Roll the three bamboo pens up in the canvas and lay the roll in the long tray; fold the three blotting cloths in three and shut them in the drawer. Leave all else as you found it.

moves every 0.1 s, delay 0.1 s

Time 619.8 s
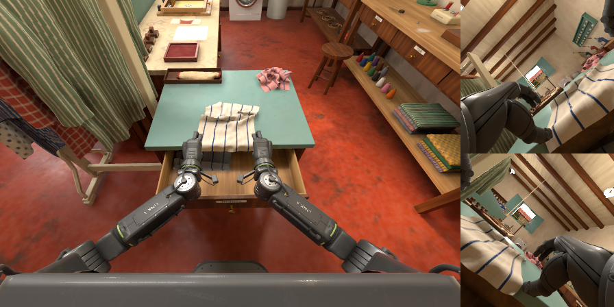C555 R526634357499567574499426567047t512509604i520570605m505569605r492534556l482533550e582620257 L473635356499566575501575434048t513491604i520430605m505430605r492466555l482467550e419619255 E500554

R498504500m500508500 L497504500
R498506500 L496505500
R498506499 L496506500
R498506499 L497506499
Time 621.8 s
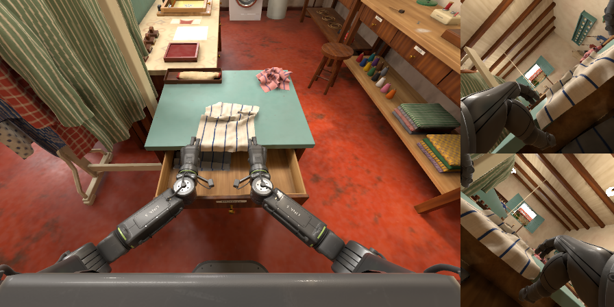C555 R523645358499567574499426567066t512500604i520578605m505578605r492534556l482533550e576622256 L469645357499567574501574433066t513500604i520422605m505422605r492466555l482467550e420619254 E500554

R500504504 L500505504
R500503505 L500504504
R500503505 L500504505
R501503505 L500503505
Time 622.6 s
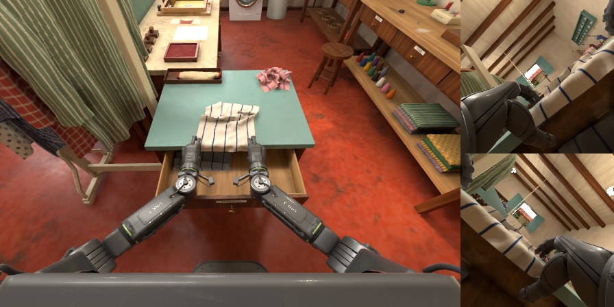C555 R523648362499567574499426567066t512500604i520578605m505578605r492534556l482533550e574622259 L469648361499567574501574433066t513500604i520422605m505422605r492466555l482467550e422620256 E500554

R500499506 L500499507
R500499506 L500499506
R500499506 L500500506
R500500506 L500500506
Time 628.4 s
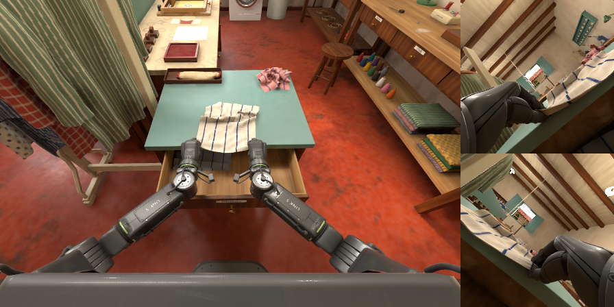C555 R523642362499567574500426567000t513530606i521541605m506542607r492534556l482533550e576621259 L470642361499567575501575433000t512466606i522458606m505457606r492466556l482467550e420619257 E500554

Rt501518494i496493498m499490495r500500498l500500498 Lt503473490i495512495m499509494
Rt502524490i495489495m498487492 Ll501500498
Rr500500497l501500498 Lr500500498l501500498
Rl501500498 Lr500500498
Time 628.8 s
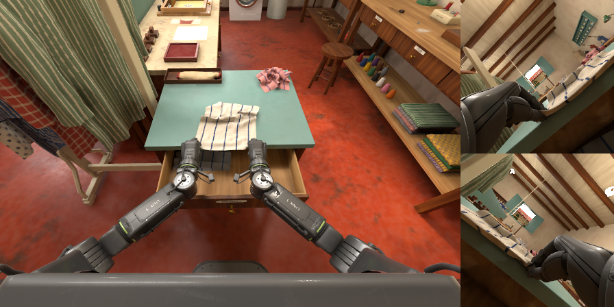C555 R523642362499567574500426567000t513530606i520541605m507542607r492534555l482533549e576621259 L470642361499567575501575433000t512465606i522460605m507457606r492466553l483467548e420619257 E500554

Rr500500498 Lr500500498l500500498
Rr500500498l500500498 Lr500500498l500500498
Rr500500498l500500498 Lr500500498l500500498
Rr499500498 Lr500500498l500500498
Rr499500498l500500498 Lr500500498l500499498
R501500500r500500498 Lr500499498
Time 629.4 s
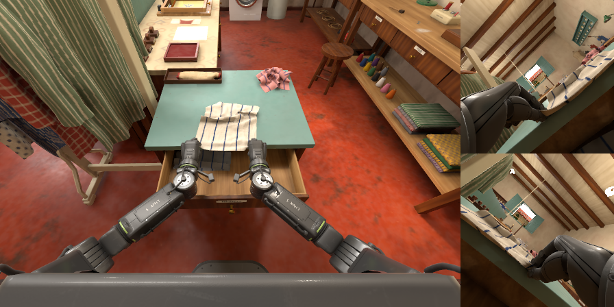C555 R523642362499567574500426567000t513530606i521539604m506541607r492534550l482533545e576621259 L470642361499567575501575433000t512464605i522460605m507457606r492467550l482467544e420619257 E500554

Rr500501498l500501498
Ll500499499
Lr499499499
Rr500501499l500501499 Lt503476491
R500498499t502524491m498488494 L500498499499500500500i495510496m497509495l500499500
R500496499i496492497 L500496499t503477491r500499499
R500492498499499500500t502523492m498489494r500501499 L501492499499500500500
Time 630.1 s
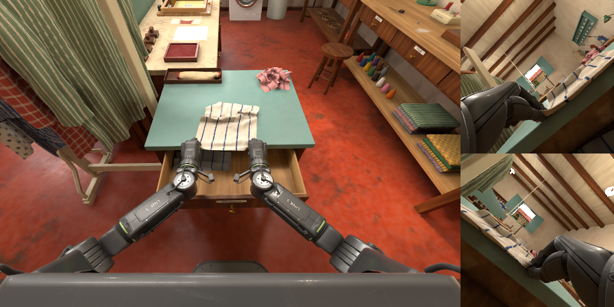C555 R523642362499567574500426567000t513530606i521539604m506541607r492535548l482535543e576621259 L470642361499567574501575433000t512464605i522460605m507457606r491465547l482466543e420619257 E500554

R500489498 L502488498499500500500t504479492i495509496
R500484498498499500500t501521492 L503484498498500500500r500499500
R501481498497500500500 L503481497497500500500
R502477497496500500500 L503477497496500500500
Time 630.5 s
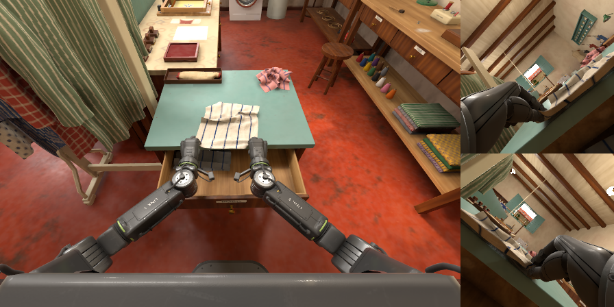C555 R523640361498568574499426568000t514531606i521541605m506539606r492536547l482535543e577621259 L470640361499568573501573432000t510463605i522461605m504457606r492464547l482465543e419618258 E500554

R503473497496500500500 L504474497496500500500e492493510
R504470496496500500500 L505470496495500500500
R505466495495500500500e514491511 L506467495495500500500
R506463494495500500500e514489513 L507462494495500500500
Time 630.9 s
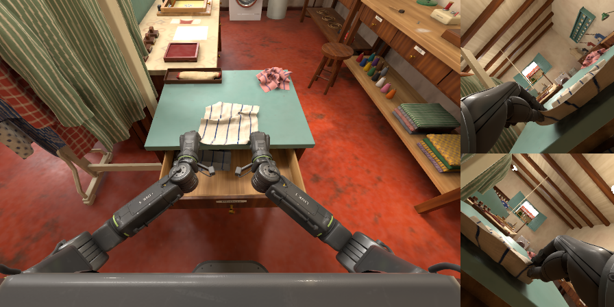C555 R524631360498571570499430571000t514531606i521541605m506539606r492536547l482535543e580619261 L471631360499572570501570428000t510463605i522461605m504457606r492464547l482465543e417616260 E500554

R507460494495500499500e514488514 L507460494495500500500
R507462494496500499500e511489512 L507462495496501500500
R507467495497500500500e509491511 L506467495497501500500
R504478496498500500500 L504478496498500500500
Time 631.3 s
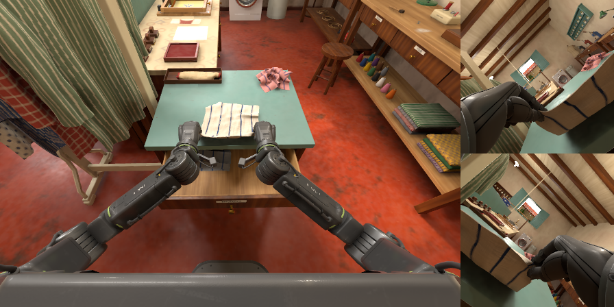C555 R526620359499575566499434575000t514531606i521541605m506539606r492536547l482535543e585616265 L473620358499575566501566425000t510463605i522461605m504457606r492464547l482465543e416614265 E500554

L502488497i495508497
hold
hold
R500499499
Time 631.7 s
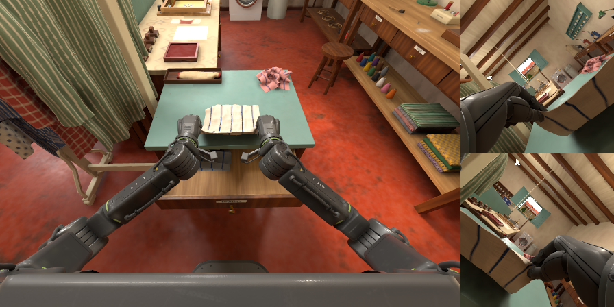C555 R527613358499577564498436577000t514531606i521541605m506539606r492536547l482535543e586614267 L475613357499577564501564423000t510463605i521460605m504457606r492464547l482465543e416613267 E500554

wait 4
R500499499 L500499499
R500495499e500495501 L500495499e500495501
R500488499e500488501 L500488499e500488501
R500479499e500480501 L500479499e500480501
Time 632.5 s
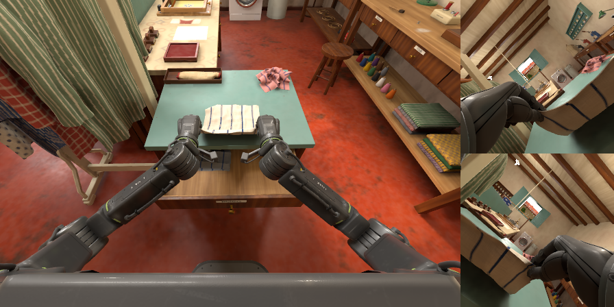C555 R527613358499577564499436577000t514531606i521541605m506539606r492536547l482535543e586614267 L475612357499577564501564423000t510463605i521460605m504457606r492464547l482465543e416613267 E500554

R500472499e499475501 L500472499e500475502
R500467499e499473502 L500467499e500473503
R500468499e499473502 L500469499e500473502
R500472499e500474501 L500472499e501474501
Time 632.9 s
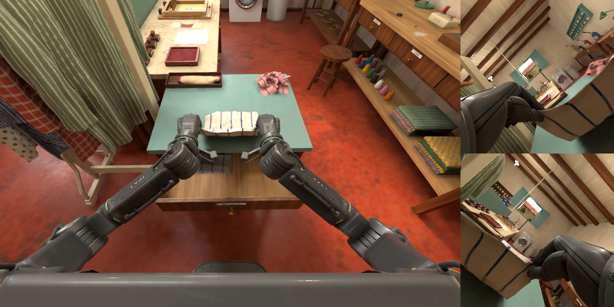C555 R527611358499576564499436576000t514531606i521541605m506539606r492536547l482535543e586614267 L475611357499577564501564423000t510463605i521460605m504457606r492464547l482465543e416612268 E500554

R500475499e500474500 L500474499e501474500
R500474499e500474500 L500473499e500474500
R500473499e500474501 L500473499e500474501
R500474499e500474501 L500474499e500474501
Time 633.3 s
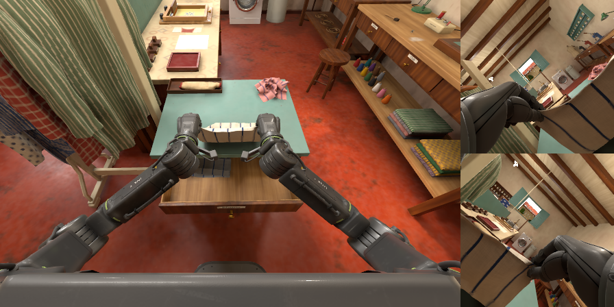C555 R527611358499576564499436576000t514531606i521541605m506539606r492536547l482535543e586614267 L475611357499577564501564423000t510463605i521460605m504457606r492464547l482465543e416612268 E500554

R500474499e500474500 L500474499e500474500
R501476499e500474499 L500476499e500474499
R501480499e500475497 L500480499e500475498
R500488498e500483498 Le500484498
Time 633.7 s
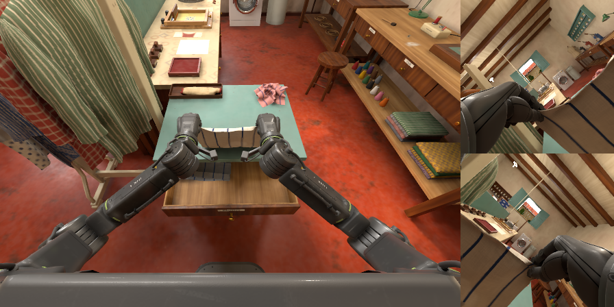C555 R527611358499576564498436576000t514531606i521541605m506539606r492536547l482535543e586614267 L475611357499577564501564423000t510463605i521460605m504457606r492464547l482465543e416612268 E500554

L500495499
hold
hold
hold
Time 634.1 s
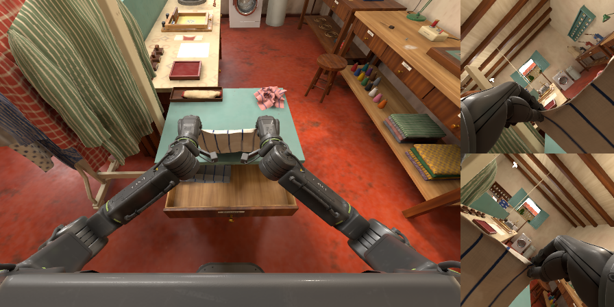C555 R527613358499577564498436577000t514531606i521541605m506539606r492536547l482535543e587614267 L475613357499577564501564423000t510463605i521460605m504457606r492464547l482465543e416613267 E500554

hold
R501495497 L500495497
R501490496501500500500 L501490495501500500500
R501485494502500500500 L501485493502500500500
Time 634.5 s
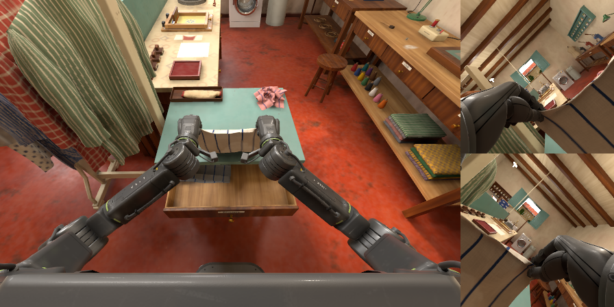C555 R527613357499577564498436577000t514531606i521541605m506539606r492536547l482535543e587614267 L475612357499577564501564423000t510463605i521460605m504457606r492464547l482465543e416613267 E500554

R501481492503500500500 L501481492503500500500
R501479491503500500500 L501479491503500500500
R501478491503500500500 L501478490503500500500
R501477491503500500500 L501478490503500500500
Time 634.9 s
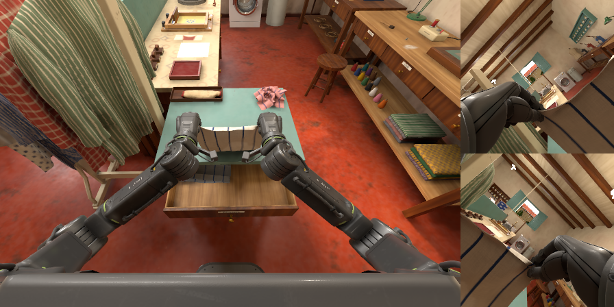C555 R528607355499575566498434575000t514531606i521541605m506539606r492536547l482535543e587614267 L475607355499575566501566425000t510463605i521460605m504457606r492464547l482465543e416612268 E500554

R501478491503500500500 L501478490504500500500
R501478490503500500500 L501478490
R501478490503501500500 L501478490503500500500
R501478490503501500500e502496505 L501478490503500500500e509505498
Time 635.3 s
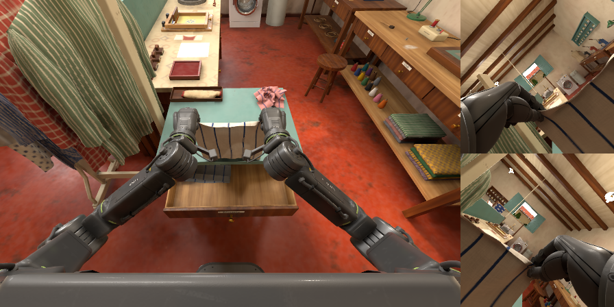C555 R528599353499572569499431572000t514531606i521541605m506539606r492536547l482535543e588613267 L475599352499573569501569427000t510463605i521460605m504457606r492464547l482465543e416612268 E500554

R501478491503500500500e501496506 L501478491504500500500e514510494
R501478491503500500500e497500502 L501478491503500500500e518513492
R502479491503500500500e490506498 L501479490503500500500e519512494
R501481492e488508497 L501482491503500500500e517510495
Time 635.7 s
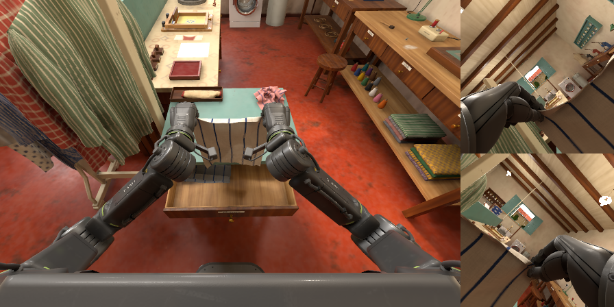C555 R528592350499570571499429570000t514531606i521541605m506539606r492536547l482535543e588613269 L476592349499570571501571430000t510463605i521460605m504457606r492464547l482465543e419615267 E500554

R500485493502500500500e489507497 L501486493e513508496
R500491496e493504498 L500491496e508504499
L500495498501500500500e504502500
hold
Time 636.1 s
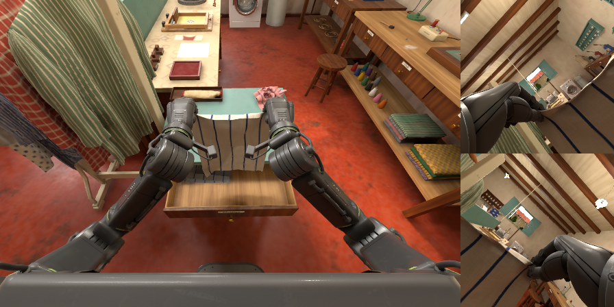C555 R528587348499568573499427568000t514531606i521541605m506539606r492536547l482535543e584615268 L476587347499568573501573432000t510463605i521460605m504457606r492464547l482465543e424617266 E500554

R500499499
hold
R500499498
hold
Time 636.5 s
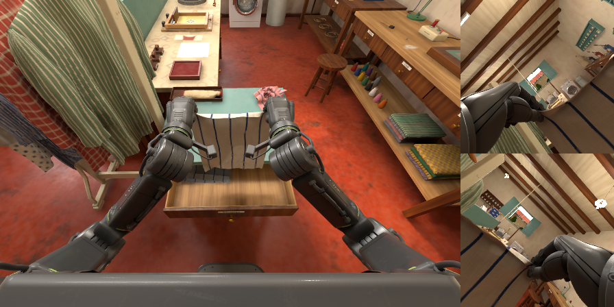C555 R529586348499568573499427568000t514531606i521541605m506539606r492536547l482535543e584615268 L476586347499568573501573432000t510463605i521460605m504457606r492464547l482465543e424618266 E500554

hold
hold
hold
hold
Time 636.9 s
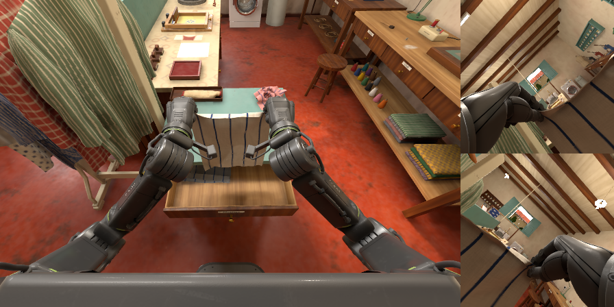C555 R529586348499568573499427568000t514531606i521541605m506539606r492536547l482535543e584615268 L476586347499568573501573432000t510463605i521460605m504457606r492464547l482465543e424618266 E500554

hold
hold
hold
hold
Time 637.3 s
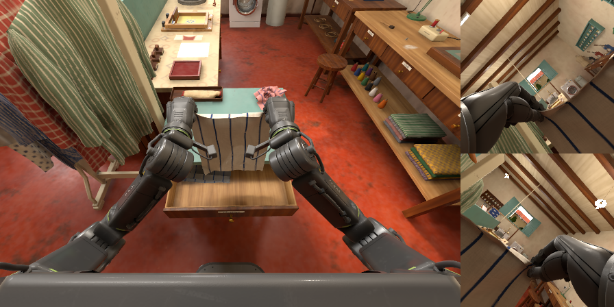C555 R529586348499568573499427568000t514531606i521541605m506539606r492536547l482535543e584615268 L476586347499568573501573432000t510463605i521460605m504457606r492464547l482465543e424617266 E500554

hold
hold
hold
hold
